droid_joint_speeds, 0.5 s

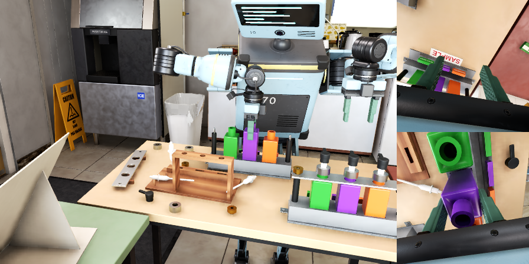R joints 135 35 -100 126 100 -82 8, 383 -116 143, 0 0 -100, -99 16 0, 50. L joints 137 41 -90 100 -74 100 -121, 500 200 251, 0 0 -100, 2 100 0, 62. Torso joints 382. Base. Camera 1571 -187 576, -94 -9 -34, -10 99 0

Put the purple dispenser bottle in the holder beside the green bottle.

[-0.06, -0.01, -0.04, 0.00, -0.09, 0.03, 0.01, 0.58, 0.00, 0.00, 0.00, 0.00, 0.00, 0.00, 0.00, 0.44, 0.000, 0.000, 0.000, 0.000]
